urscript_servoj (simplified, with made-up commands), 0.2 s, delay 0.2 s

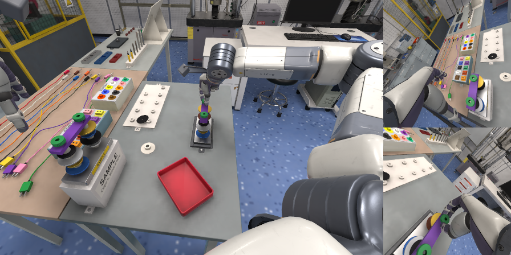R joints 119 74 -123 112 -119 69 -108, 540 -417 137, -1 0 -100, 88 -48 -1, 18, tips 15 30 124, 24 62 125, 6 63 125, -10 43 56, -22 42 51. L joints 105 29 -72 106 73 -101 73, 524 63 328, 0 0 -100, -100 0 0, 96, tips 15 12 123, 21 -106 124, 4 -106 125, -13 -107 122, -28 -104 102. Torso joints 604. Base. Head -36 45. Camera 116 -48 538, 58 -41 -70, -58 -81 0
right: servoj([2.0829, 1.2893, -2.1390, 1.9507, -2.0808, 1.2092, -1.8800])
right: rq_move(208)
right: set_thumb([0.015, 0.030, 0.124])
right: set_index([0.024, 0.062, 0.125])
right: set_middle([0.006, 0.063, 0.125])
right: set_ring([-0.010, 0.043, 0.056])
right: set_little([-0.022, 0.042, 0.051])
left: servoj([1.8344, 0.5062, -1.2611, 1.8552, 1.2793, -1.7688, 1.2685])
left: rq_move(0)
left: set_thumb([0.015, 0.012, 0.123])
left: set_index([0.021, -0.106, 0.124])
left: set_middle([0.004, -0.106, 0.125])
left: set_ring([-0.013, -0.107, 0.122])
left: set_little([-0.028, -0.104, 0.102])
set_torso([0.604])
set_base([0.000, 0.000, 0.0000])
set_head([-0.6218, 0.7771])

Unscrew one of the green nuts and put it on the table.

right: servoj([2.0750, 1.3947, -2.1063, 1.8963, -1.8739, 0.9580, -2.4969])
right: rq_move(247)
right: set_thumb([0.017, 0.046, 0.119])
right: set_index([0.022, 0.054, 0.122])
right: set_middle([0.006, 0.056, 0.122])
right: set_little([-0.021, 0.042, 0.051])
left: servoj([1.8341, 0.5075, -1.2614, 1.8561, 1.2789, -1.7687, 1.2679])
set_base([0.000, 0.000, 0.0003])
